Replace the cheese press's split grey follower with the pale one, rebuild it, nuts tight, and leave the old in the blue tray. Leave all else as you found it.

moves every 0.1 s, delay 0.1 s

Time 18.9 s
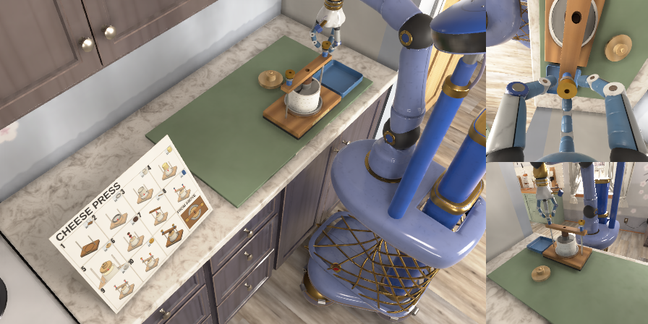C551 R570741572500600501466500594039t500473647i523514647m476514647e614680502

R500500500499561500500
R500500500500560500500
R500499500500560500500
R500499500500561500500
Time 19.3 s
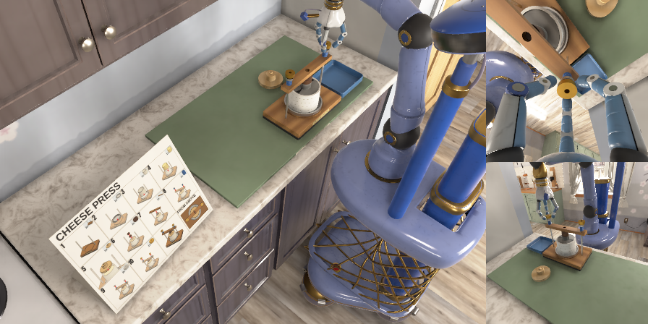C551 R570741572500600500553500585039t500473647i523514647m476514647e614680502

R500500500500561500500
R500500500500560500500
R500500500500560500500t500503500i497498500m503498500
R500500500500560499500t500505500i495497500m505497500
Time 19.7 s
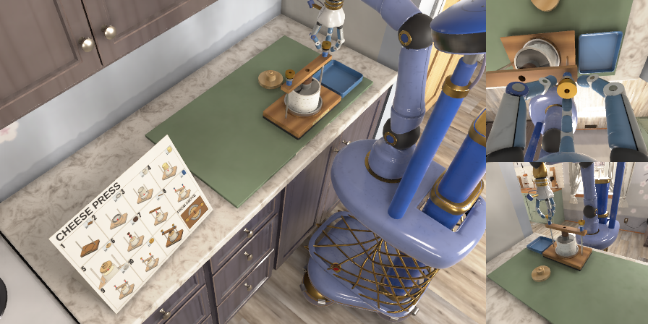C551 R570740572500600500599500511038t500473647i523514647m476514647e614680502

R500500500500556499500t500505500m505497500
R500500500500536500500t500505500i495497500m506497500
Rt500501499i498499499m502499499
R501499500500502500500t500506497i492496496m508495496
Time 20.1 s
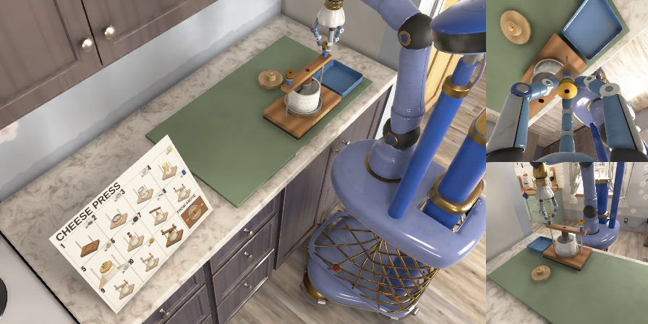C551 R570741572500600500586500449029t500478647i520511648m481512648e613680502

Rt500511495i485492492m514491492
R500500500500496500500t500515494i481490490m518488490
R500499500500475500500m518489490
R500499500500452500500
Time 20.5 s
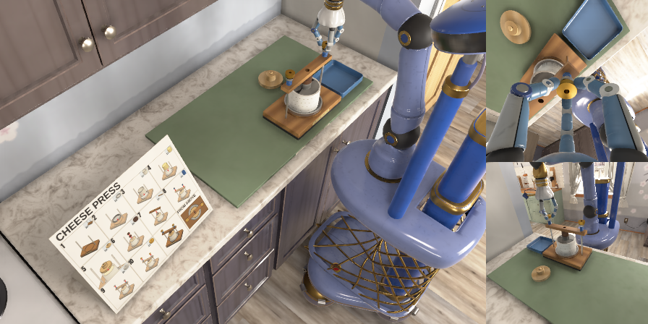C551 R570741572500600500589500454026t500479646i518510646m482510646e614680502

R500499500500441500500
R501499499500439500500i483490491
R501499500500440501500
R501499500500440501500
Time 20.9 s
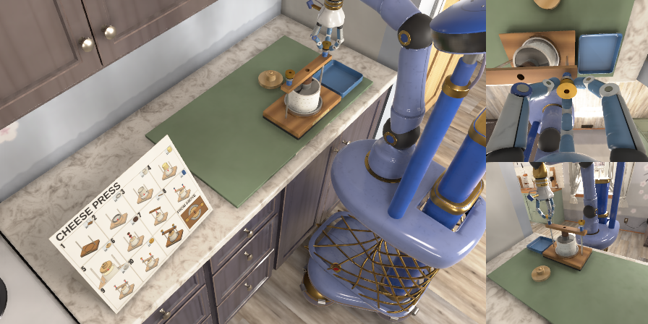C551 R570741572500600500593500537026t500479646i518510646m482510646e614680502

R501499500500440500500
R501499500501440500500
R501499500500440500500
R501499500500439500500
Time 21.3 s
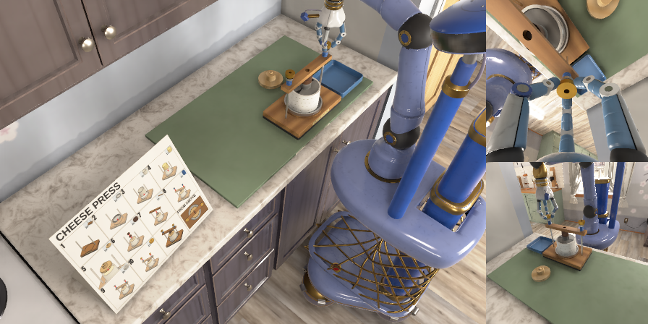C551 R570741572500600500530500596026t500479646i518510646m482510646e614680502

R500499500500439500500
R501499500500439500500
R501499500500440500500
R500499500500439500500
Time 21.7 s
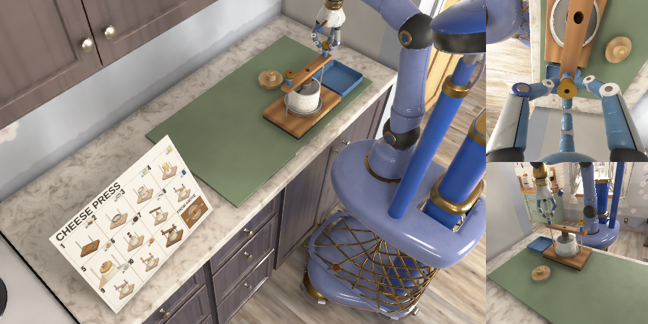C551 R570741572500600500443500582026t500479646i519510646m482511646e614680502

R500499500500440500500
R500499500500440500500
R500499500500439500500
R500499500500439500500
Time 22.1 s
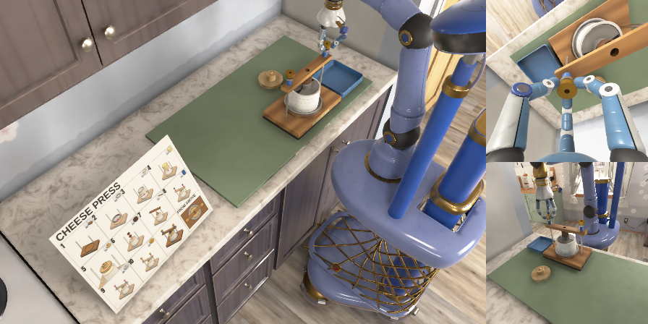C551 R570740572500600500400500508026t500479646i518510646m482511646e614680502

R500499500500440500500m516489491
R500499500500440501500
R500499500500439501500
R500499500500439500500t500510495i486493493m513491493
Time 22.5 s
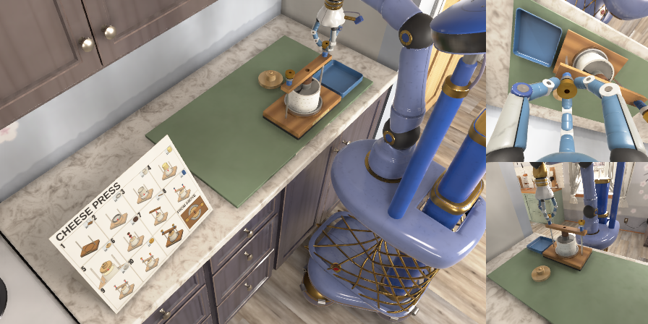C551 R570740572500600500431500427026t500479646i518510646m482510646e614680503

R500499500501439500500t500503499i495497498m505497498
R500499500501447500500t500499500i501500500m500501500
R500499500500489500500t500499500i501500500m499501500
R500500500500534500500t500498500i502501500m499501500
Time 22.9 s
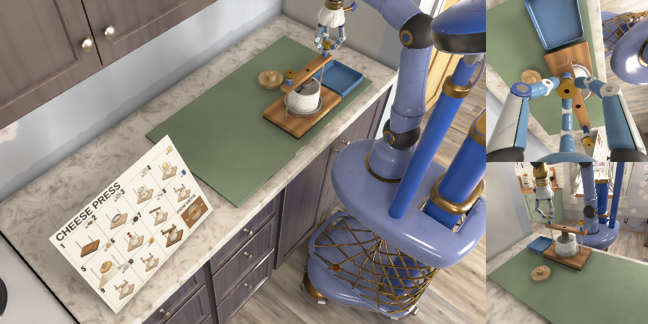C551 R570740572500600500501500400029t500477647i519511647m480511647e614680503

R501500500500556500500t500498500i502501500m498501500
R501499500500561500500t500497500i503502500m497501500
R500500500500561500500
R500500500500560500500
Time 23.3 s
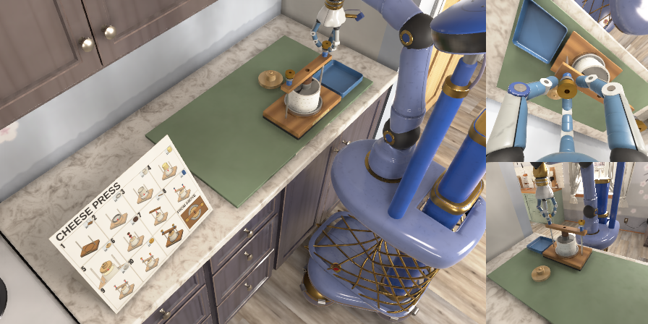C551 R571740572500600500429500429035t500475647i522512647m478513647e614680502

R500500500499560500500t500499500m499501500
R500500500499560500500
R500500500500560500500
R500499500500560500500
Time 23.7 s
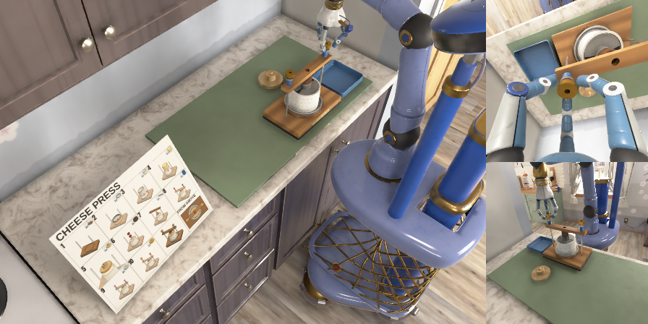C551 R570740572500600500401500511037t500473647i523513647m477513647e614680502

R500499500500561500500
R500500501500560500500
R500500500500561500500
R500500500500561500500
